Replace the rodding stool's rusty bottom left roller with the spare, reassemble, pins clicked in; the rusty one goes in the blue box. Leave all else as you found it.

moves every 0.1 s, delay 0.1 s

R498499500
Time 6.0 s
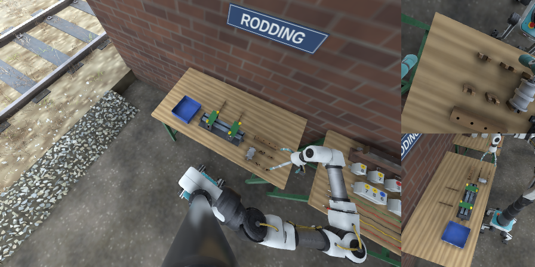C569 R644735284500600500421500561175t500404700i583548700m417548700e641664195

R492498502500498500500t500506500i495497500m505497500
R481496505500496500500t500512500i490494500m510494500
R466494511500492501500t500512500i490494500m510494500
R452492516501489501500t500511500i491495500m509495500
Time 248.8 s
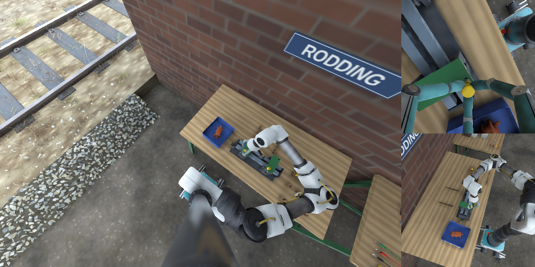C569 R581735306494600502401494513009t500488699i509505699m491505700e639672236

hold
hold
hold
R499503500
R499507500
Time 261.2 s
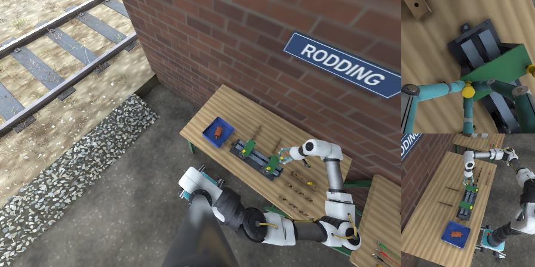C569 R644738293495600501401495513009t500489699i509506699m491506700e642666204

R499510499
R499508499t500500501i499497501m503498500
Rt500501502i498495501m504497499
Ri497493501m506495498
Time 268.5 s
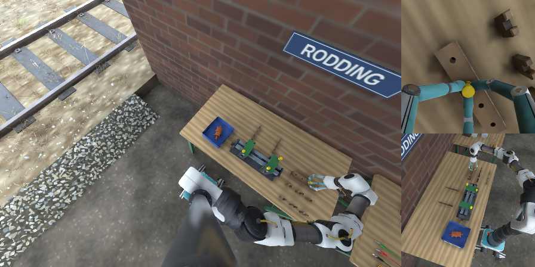C569 R706764253494600501401494513011t500487700i510506700m490505700e640671198

R496468500t500504500i492495497m508495498
R493466503t500506499i490494497m510495497
R480466511t500509497i488494496m512495496
R465467521
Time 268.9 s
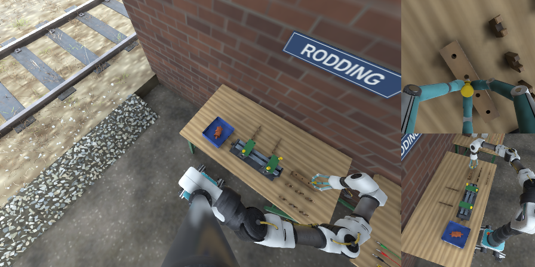C569 R705755253494600501401494513010t500487701i509505700m491505701e640667195

R453469529
R447470532t500502499i498499499m502499499
R445471533500500501500t500503497i496498498m504498497
R444472533t500504496i495497497m505497496
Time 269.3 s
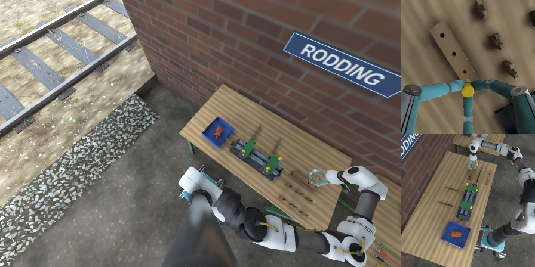C569 R691745262495600501401495513010t500487700i510506700m490506701e639664191

R444472534t500506496i492495496m508496495
R444472535t500507498i491494496m509495496
R444473535t500508499i489493496m511494496
R444473534
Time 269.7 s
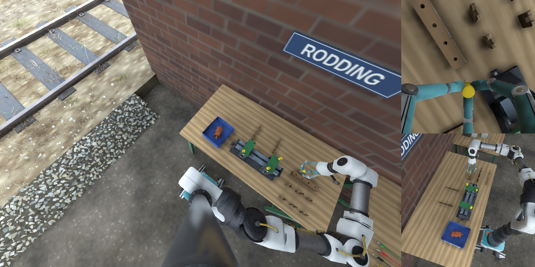C569 R673736274494600501401494513010t500488698i509505699m491505699e640663192

R444473534e504494517
R444473534e504496520
R443475534e504498523
R443479535e504499528
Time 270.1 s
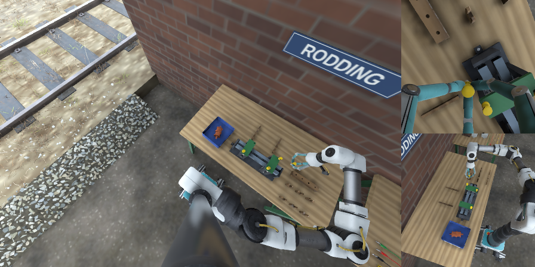C569 R655728285494600501401494513009t500488699i509505700m491505699e642662199

R442487536
R441496536
R441504536
R441508536
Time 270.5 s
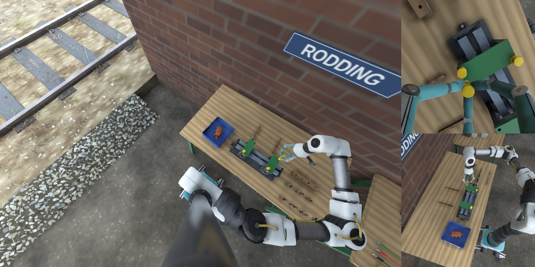C569 R636725297494600501401494513009t500488699i509505700m491505699e643662210

R441510536
R441510536
R442510535
R445509533
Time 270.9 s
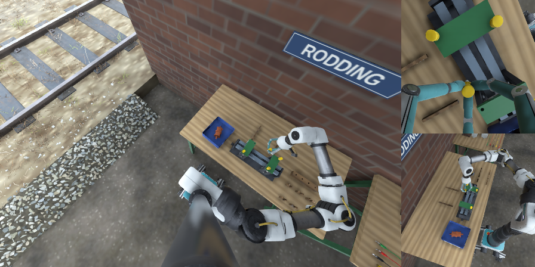C569 R617728309494600500401494513009t500488699i509505700m491505699e642666225

R454507528
R465505521
R478503513
hold
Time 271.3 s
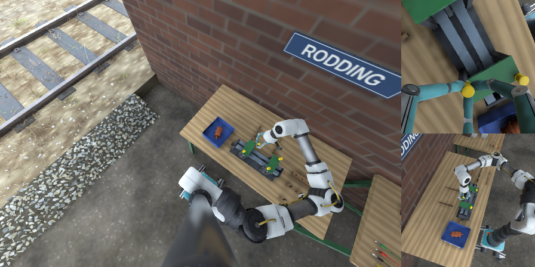C569 R603731318494600500401494513009t500488699i509505700m491505699e640669236

hold
hold
hold
hold
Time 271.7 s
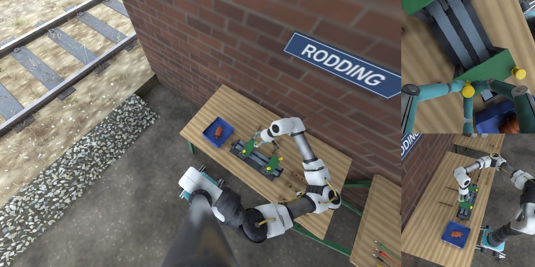C569 R602731319494600501401494513009t500488699i509505700m491505699e639669237

R504502508498500499500
R508505514497500498500
R508508515497500498500
R504508509
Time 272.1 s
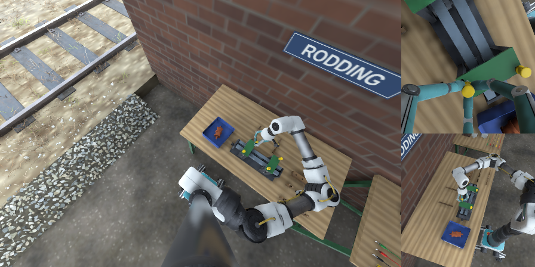C569 R604733322495600498401495513009t500488699i509505700m491505699e638669240

R500508502
R498508499
hold
hold
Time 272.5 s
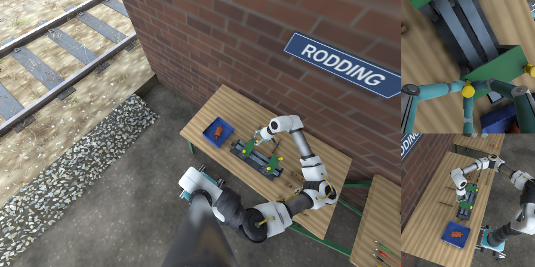C569 R604736323495600498401496513009t500488699i509505700m491505699e638670241

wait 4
R499499500
R499500500
hold
hold
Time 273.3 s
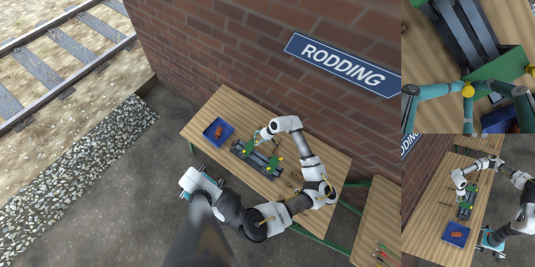C569 R605736323495600498401496513009t500488699i509505700m491505699e638670241

hold
R498503499
R498507499
R498510499
R499511500
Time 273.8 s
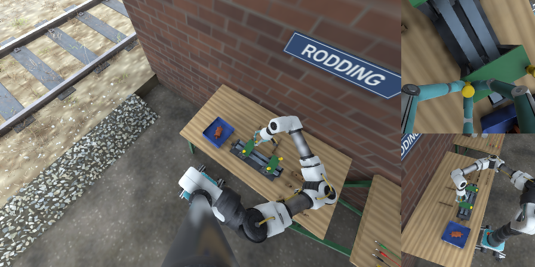C569 R605738323495600498401496513009t500488699i509505700m491505699e638671241

R499509500
hold
hold
hold
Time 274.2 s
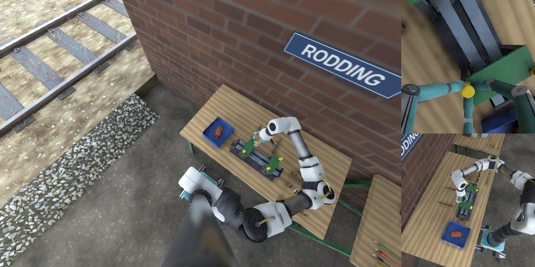C569 R605740323495600498401496513009t500488699i509505700m491505699e638672241

Rt500501500i499499500m501499500
Rt500500501i500500501m500500501
Rt500499500i501500500m499500500
Rt500499499i501501499m499501499
Rt500498499i502501499m498501499
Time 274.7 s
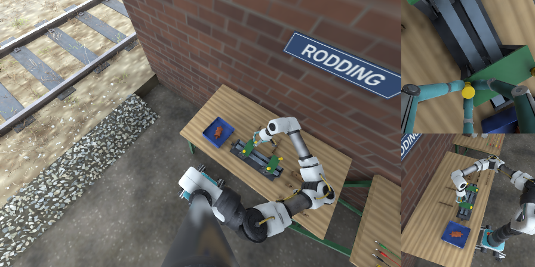C569 R605740323495600498401496513012t500487700i511506700m490506699e638672241

Rt500497500i502501500m498501500
Rt500490500i508505500m493504500
Rt500489500i509505500m491505500
Rt500493500m492504500
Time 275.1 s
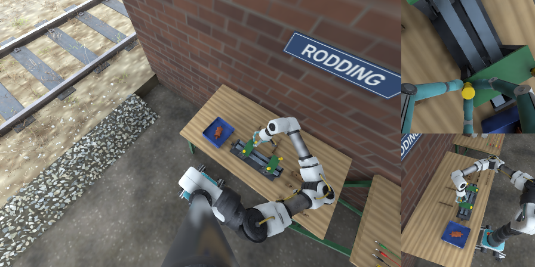C569 R605741323495600498401496513029t500477699i517510700m483510699e638672241

Rm496502501
R498492500
R498482500
R498476500500500498500
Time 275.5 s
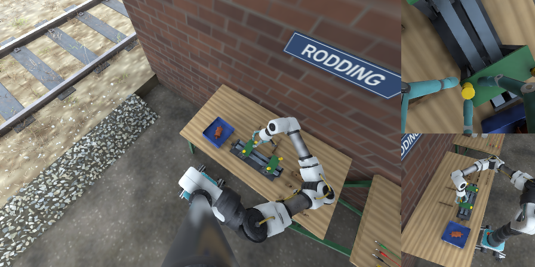C569 R605740323495600498401496513036t500476699i521512700m479512700e638672241

R498478499502500496500
R498485499503500495500
hold
hold
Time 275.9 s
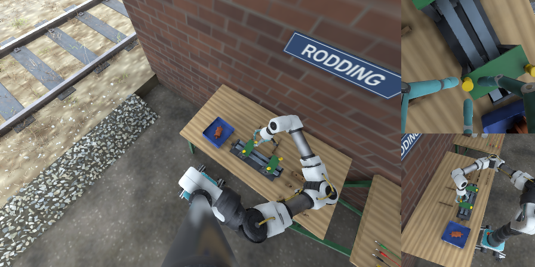C569 R605733323499600500401499513035t500476699i521512700m479512700e638669241

hold
hold
Rt500517501i485491500m515491500
hold
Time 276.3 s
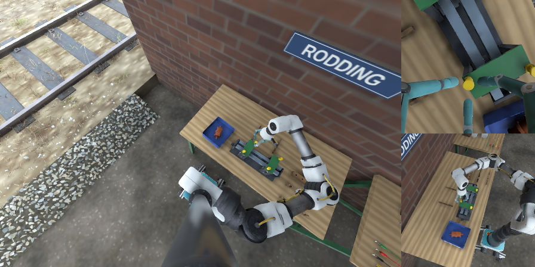C569 R605733323500600500401500513030t500479700i518511700m482511700e638669241

Rt500515500
hold
hold
hold
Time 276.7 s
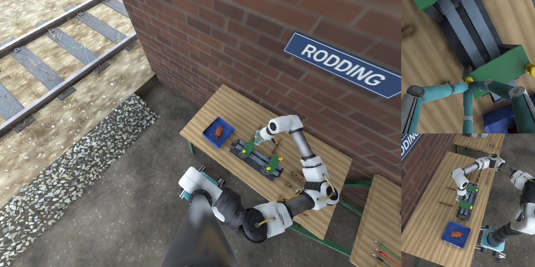C569 R605733323500600500401500513001t500493700i506503700m494503700e638669241

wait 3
R498505500
R498512500e500503498
R498517500e500505497
R498517500
R499516499499500500500i499500500m501500500
